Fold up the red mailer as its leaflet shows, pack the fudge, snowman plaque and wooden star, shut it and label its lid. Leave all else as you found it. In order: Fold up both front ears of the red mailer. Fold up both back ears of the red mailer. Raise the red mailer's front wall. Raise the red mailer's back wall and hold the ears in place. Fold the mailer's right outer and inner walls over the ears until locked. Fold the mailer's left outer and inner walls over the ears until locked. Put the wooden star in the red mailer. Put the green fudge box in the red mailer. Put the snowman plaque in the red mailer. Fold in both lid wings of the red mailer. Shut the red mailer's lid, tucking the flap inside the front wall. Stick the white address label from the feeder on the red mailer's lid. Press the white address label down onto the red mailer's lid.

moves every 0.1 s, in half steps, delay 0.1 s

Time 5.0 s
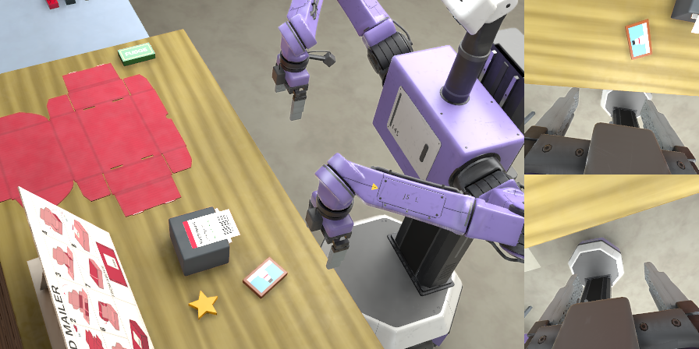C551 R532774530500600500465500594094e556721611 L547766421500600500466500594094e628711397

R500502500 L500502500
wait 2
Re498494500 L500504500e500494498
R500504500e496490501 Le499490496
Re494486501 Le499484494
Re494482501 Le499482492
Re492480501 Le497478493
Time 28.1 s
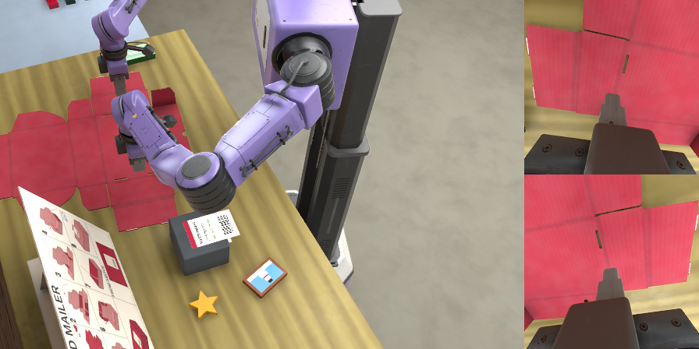C551 R416801561502600495470505595000e459729633 L439801488499600505470495595000e488721422

R369534559511500504500e479508453 L426534376489500498500e509502494
R369546541e474516430 L416546392e495512507
R377556525e473522409 L412556411e482522522
R408564511e480526416 L432562440e479528528
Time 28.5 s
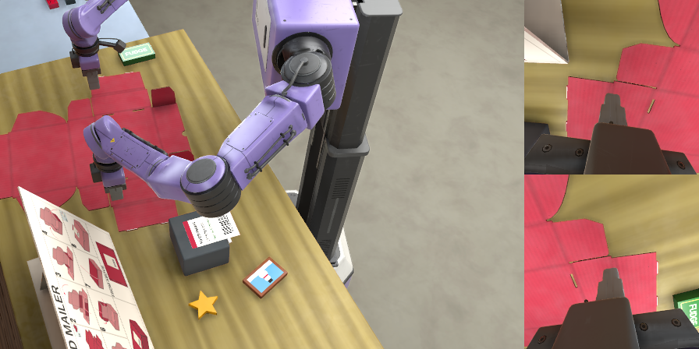C551 R396806569501600500470501596000e456731623 L426807470500600501470500595000e489722422

R447562502 L458560469
R481546487 L480544500
R502526477 L488524521
R506512478 L492510524
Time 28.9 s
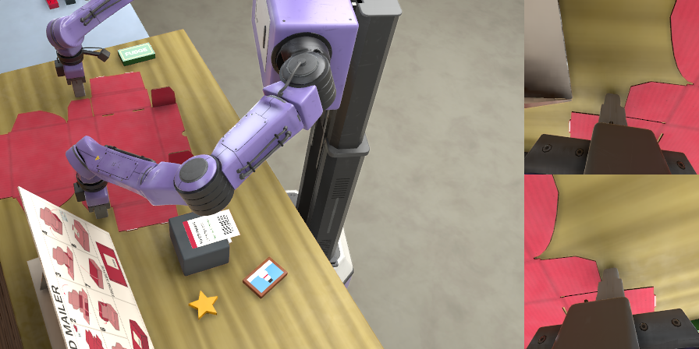C551 R389814568501600500470500596000e454734614 L421814467500600500470500595000e486726426

hold
hold
hold
R500504498
L499506504500500500500
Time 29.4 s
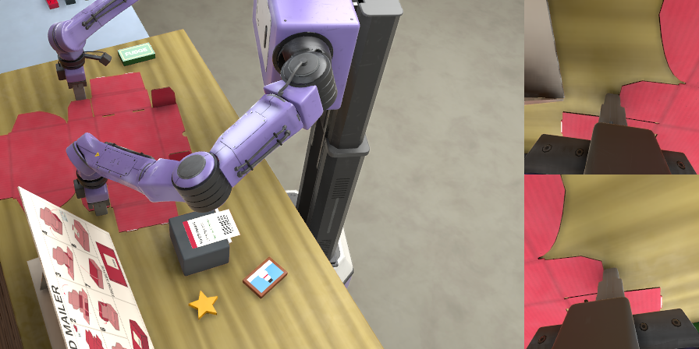C551 R390814566500600500470500595000e454734613 L420814469500600500470500595000e485726427

R501500496
R501494494 L498506502
R502482489
R503464485
R505448475496500501500e497482515
R509434464494500503500e495478519
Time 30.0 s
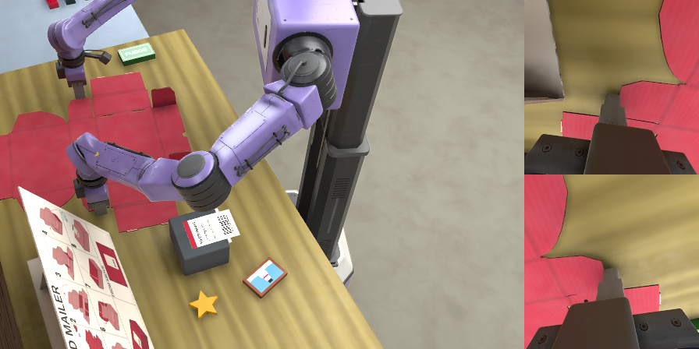C551 R390811566500600501471499596000e453732615 L420814469500600499470501595000e485726427

R514432446489500504500e497480519
R521436429485500507500e497482517
R526450414481500508500e498490509
R528470403481500510500e497498496 L499506504502502500500
